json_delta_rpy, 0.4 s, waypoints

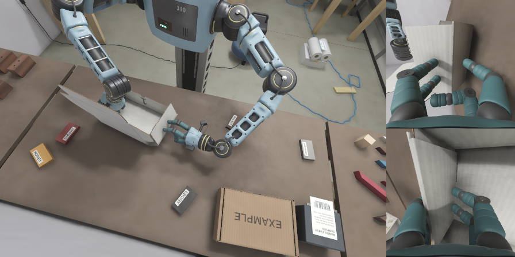R 481 -129 826, 2 -48 -88, -1 88 -48, 6, tips 19 -14 132, 19 8 131, -19 8 130, -19 -15 132. L 478 167 863, 1 -98 -19, 0 19 -98, 43, tips 19 30 131, 19 -30 131, -19 -28 131, -19 -21 84. Base. Camera 728 349 1489, -43 -15 -89, -43 90 6

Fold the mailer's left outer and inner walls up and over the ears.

{"right": {"position": {"x": -0.1, "y": -0.5, "z": -3.1}, "rotation": {"roll": -1.1, "pitch": 0.1, "yaw": 0.1}, "grip": 0.00, "thumb": {"thumb_x": 0.0, "thumb_y": 8.5, "thumb_z": -3.2}, "index": {"index_x": 0.0, "index_y": -5.0, "index_z": -0.9}, "middle": {"middle_x": 0.0, "middle_y": -3.9, "middle_z": -0.9}, "ring": {"ring_x": 0.0, "ring_y": 12.6, "ring_z": -5.0}}, "left": {"position": {"x": 0.5, "y": -13.0, "z": 7.4}, "rotation": {"roll": -1.1, "pitch": 0.0, "yaw": 0.5}, "grip": 0.38, "index": {"index_x": 0.0, "index_y": 0.5, "index_z": 0.5}, "middle": {"middle_x": 0.0, "middle_y": 0.1, "middle_z": 0.1}, "ring": {"ring_x": 0.0, "ring_y": -0.1, "ring_z": -0.2}}, "base": {"forward": 0.0, "left": 0.1, "turn_left": 0.0}}
